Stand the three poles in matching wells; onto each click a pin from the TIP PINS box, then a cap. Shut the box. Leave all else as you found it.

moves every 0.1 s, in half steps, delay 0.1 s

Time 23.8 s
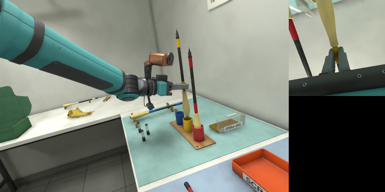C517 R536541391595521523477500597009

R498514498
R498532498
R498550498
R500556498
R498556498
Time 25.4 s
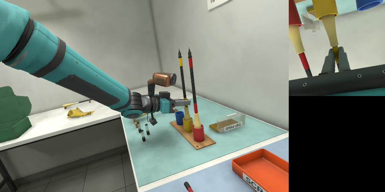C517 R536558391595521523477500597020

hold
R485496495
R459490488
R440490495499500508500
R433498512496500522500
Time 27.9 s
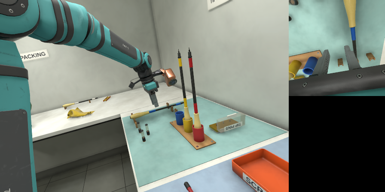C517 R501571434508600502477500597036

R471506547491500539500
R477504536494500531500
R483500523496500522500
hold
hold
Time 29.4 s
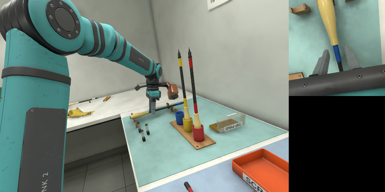C517 R495586444480598495476500597036

hold
R500498498500500500464
hold
hold
hold
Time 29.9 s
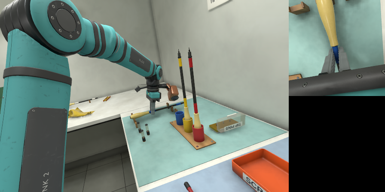C517 R495587444480598495476500597010

R498492498
R498470498
R501442496501502496500
R510420488501504486500
R521410477499508473500
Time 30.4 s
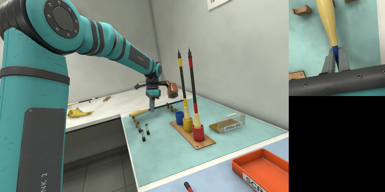C517 R496582444481598495477500597009

R530422469499510463500
R537438464498512457500
R540454463499512453500
R540460461499512453500
R538462460499512451500
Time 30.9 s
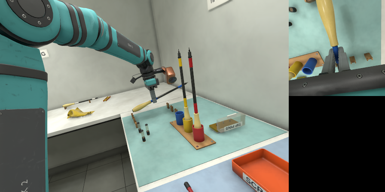C517 R503568438509599495486507599009

R540462461499512451500
R538464460499512451500
R538462460499512453500
R538462460499512453500
R538460460499512453500
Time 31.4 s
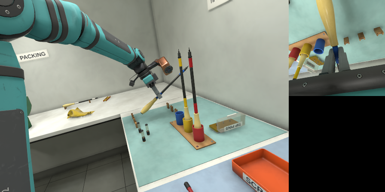C517 R511561430542590491498510599009

R536460460499512453500
R536458460499512453500
R536458458499512451500
R536458458497512451500
R534458458497512451500
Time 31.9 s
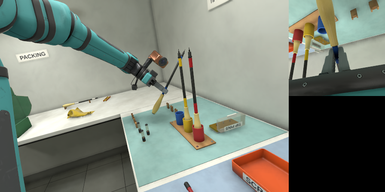C517 R519552421570570486511510599009

R534458460499512453500
R532456459499512453500
R532456459499512453500
R530458459499512453500
R530464461498512455500
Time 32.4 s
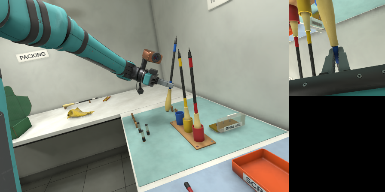C517 R527544413588542478522505597009

R524478468499510463500
R517496477499508471500
R509502485499504484500
hold
hold
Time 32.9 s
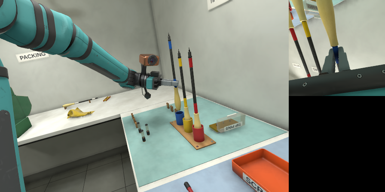C517 R531541408594521472528500596009

hold
R498498498
hold
R498506498
R498522498
R498540498
R498552498
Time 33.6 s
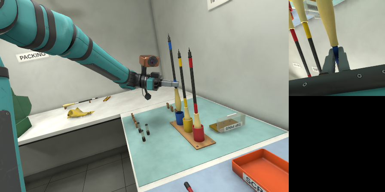C517 R531544407594521472528500596009

R499558496
R498556498
R500550498
R498538498
R499526496
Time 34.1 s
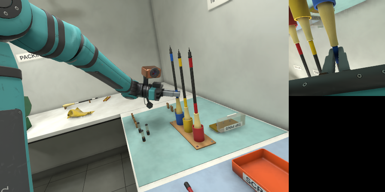C517 R531555408594521472528500596009

R498512498
hold
hold
hold
R498498498500500500527
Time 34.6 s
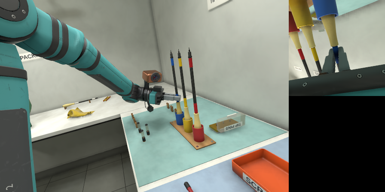C517 R531558407594521472528500596009

hold
hold
R500496498
R496496499
R473490505
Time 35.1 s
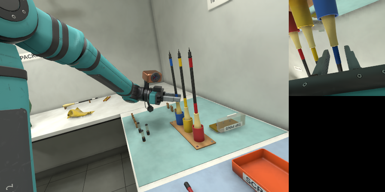C517 R531559407594521472528500596036

R441484513
R407476521
R393472515500498502500
R426472474494492509500
R471472425491486515480
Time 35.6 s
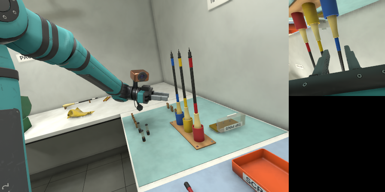C517 R516555411594522473527501596036

R515476387488482520500
R538480373486480520500
R546484372486478520500
R548484373486478520500
R548486373486478522500
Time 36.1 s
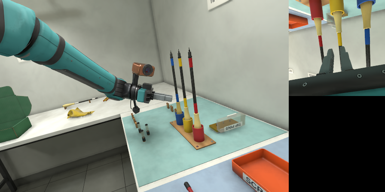C517 R520551388593532484513513598016

R548486373486476522500
R550488375485474524500
R551490379485472524500
R552494388483468523500
R552498396483466525500
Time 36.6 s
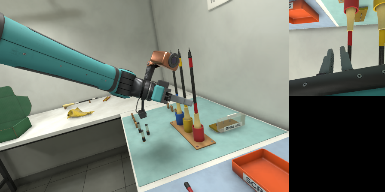C517 R532549361588547496491525597016

R550500408483464525500
R550504420483464525500
R544506437483462523500
R542510451484462521500
R539512465486462520500
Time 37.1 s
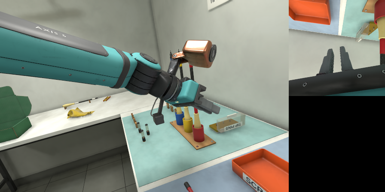C517 R543551343575565513458532585016

R537514476486462520500
R534516490486460520500
R530520502486458520500
R528524513488458520500
R526528523488458520500
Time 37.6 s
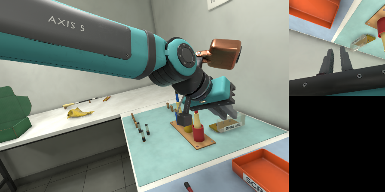C517 R550555340560576524433532567016

R524532533488456520500
R521534543488456520500
R519536552490456521500
R515536560490456519500
R516538568492456519500
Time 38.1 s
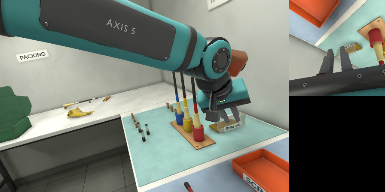C517 R556563350536587533410524536016

R512540576492456519500
R511542581492456519500
R508542587492456519500
R507542591495458517500
R505542591495460517500
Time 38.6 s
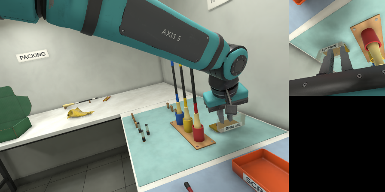C517 R558572366515592536401513507016

R504538588497462516500
R503536584497466516500
R504536576498470512500
R508552575498476510500
R512556553499484506500
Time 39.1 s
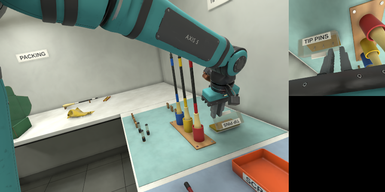C517 R557576384494594534402501479017

R513546529
hold
R496496497500500498500
hold
hold
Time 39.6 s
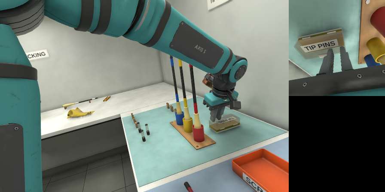C517 R560582388492594533403500476016

hold
hold
hold
R507490507500500500540
R513482517
R521480528502500500500
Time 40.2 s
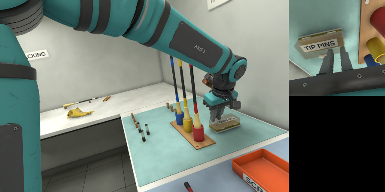C517 R560581388492594533403500476024

R524484533504502501500
R526492537506502501500
R524502537506502501500
R515514527504502501500
R507524516
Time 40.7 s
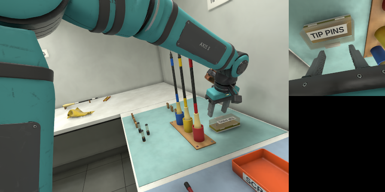C517 R565579396491593535403500477056

R503524505
R500520498
R501514496
hold
hold
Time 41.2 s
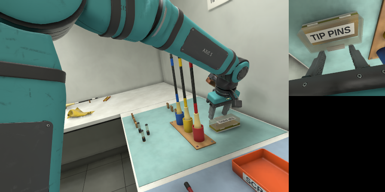C517 R566584398492593536403500478056

R498498498500500500481
hold
hold
hold
hold
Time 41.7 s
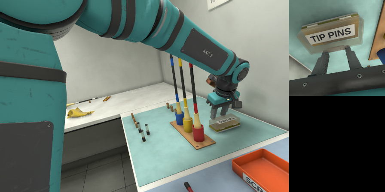C517 R566585397492593536403500478040

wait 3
R499486494
R500474488
R504464480
R505460474
R506464471
R506466469
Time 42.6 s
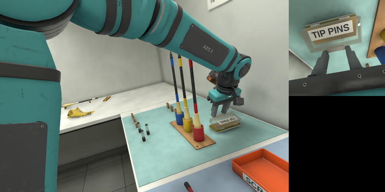C517 R566581395491593536403500477040

R507472465
R507474463
R508480459
R508484457
R510490457
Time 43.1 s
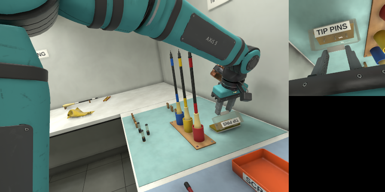C517 R568575388491593536403500477040

R510496457
R508500457
R507502461
R503504472
R501502486500500500500
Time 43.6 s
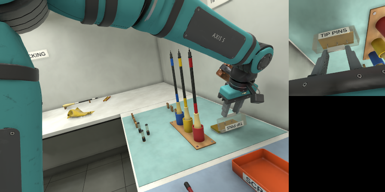C517 R570574379492593537403500478040

hold
hold
hold
R498496498500500500500
hold
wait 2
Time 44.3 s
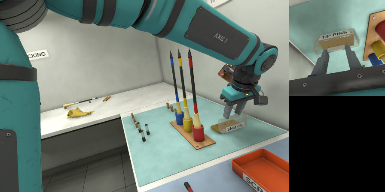C517 R571575378491592537403500478040

R498496498500500500500
hold
hold
hold
R498498500500500500514
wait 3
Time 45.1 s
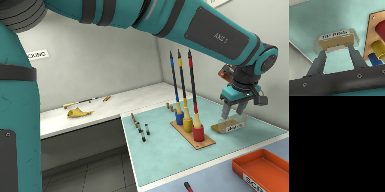C517 R570575378491592537403500478054

R500494500
R496486509498500500500
R496482522
R496490542496498499500
R502508553492494499462
R515530550487490495500
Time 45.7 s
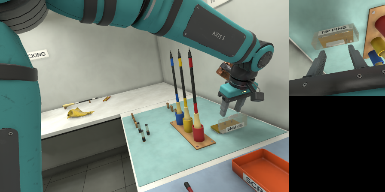C517 R570573381492593536403500477054

R527542540483486495500
R532542526483486495500
R527534517485490495500
R517520507491494496500
hold
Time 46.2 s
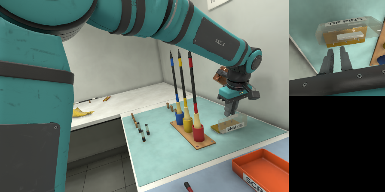C517 R575581389492597525405500469016

hold
hold
R498508498
R498518498
R498526498
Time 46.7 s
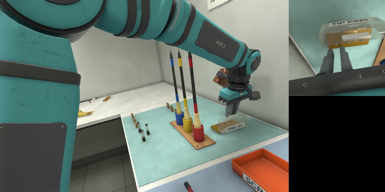C517 R576583390492597523405500468016

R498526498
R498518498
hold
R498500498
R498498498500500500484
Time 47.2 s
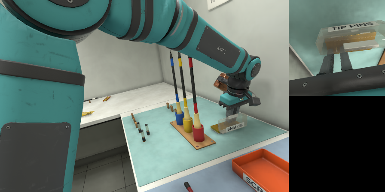C517 R576587390492597523405500468016

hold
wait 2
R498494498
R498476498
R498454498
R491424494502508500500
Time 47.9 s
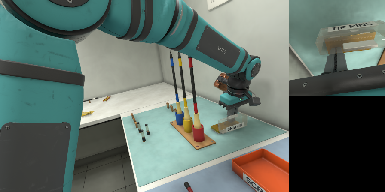C517 R576587390492597523405500468003

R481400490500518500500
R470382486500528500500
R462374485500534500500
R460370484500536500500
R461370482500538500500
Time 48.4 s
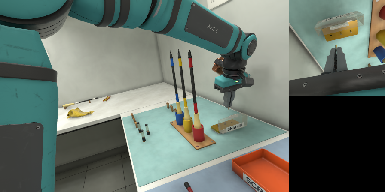C517 R572567388496597524402500482003

R461370482500538500500
R459370480500538500500
R459368482500538500500
R459368480500538500500
R461368482500538500500
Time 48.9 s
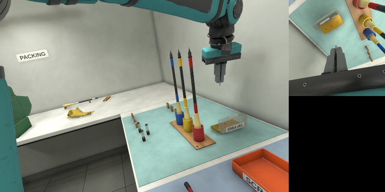C517 R563539384502597524401500510003

R461370480500536500500
R459370480500536500500
R457372480500536500500
R449380476500536500500
R440394474500532500500
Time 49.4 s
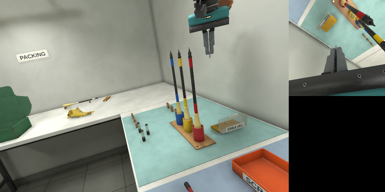C517 R554509380509597522408500540003

R426426470500524500500
R421462467500514500500
R430498471
R451518479500502500500
R474520487
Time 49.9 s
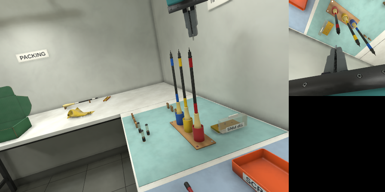C517 R541497375513597521414500552003

R489512494
hold
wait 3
R498498498
R496500497
R496502497
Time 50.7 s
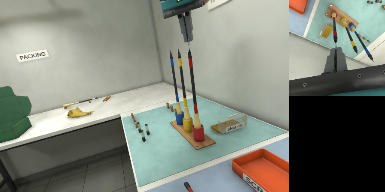C517 R537500374512597521415500552003

R496504497
R498506498
R498506498
R498508498
R498510498
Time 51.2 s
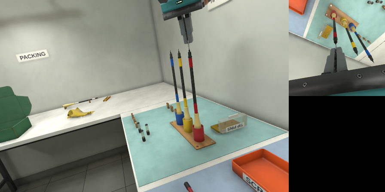C517 R537502373512597521415500552003

R498512498
R498510498
R498508498
R500510498
R498498498
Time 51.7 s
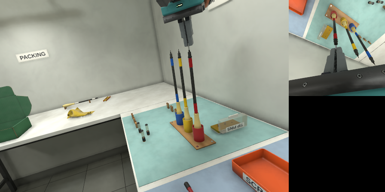C517 R537504373513597521415500552003

R500498500
hold
hold
hold
hold
R498498498500500500513
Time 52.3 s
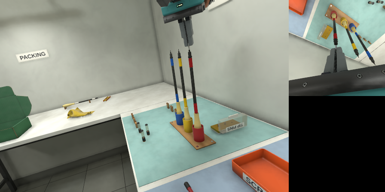C517 R537504373512597521415500552003

hold
hold
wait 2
R504478501
R511452504
R539454518500498500500
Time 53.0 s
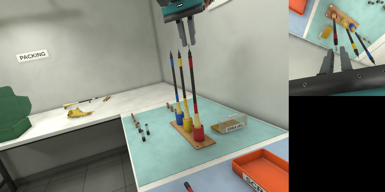C517 R538502373512597521415500552016

R575478532500492500500
R588528541500482500500
R580576539500472500500
R557608531500462500500
R542622524502458498500
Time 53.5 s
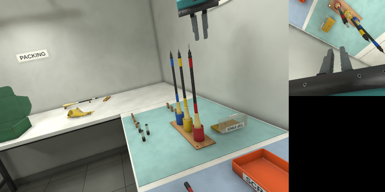C517 R551503380510597521410500544016

R537630521502454498500
R533632518502454500500
R534634516500454500500
R532632514500454500500
R532632512500452500500
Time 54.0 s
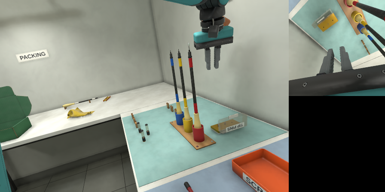C517 R560531385503597524401500512016

R531634510500452500500
R529634507500454500500
R526632505500456500500
R520624502502466500500
R512614500502478500500
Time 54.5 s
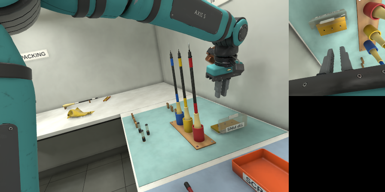C517 R566560388494597523403500478016

R504596499
R500576498
R498552498
hold
hold
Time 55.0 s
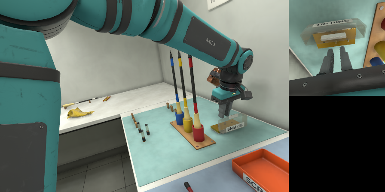C517 R568581388492597523405500468016

hold
R498508498
R498518498
R498526498500498500500
R500526498
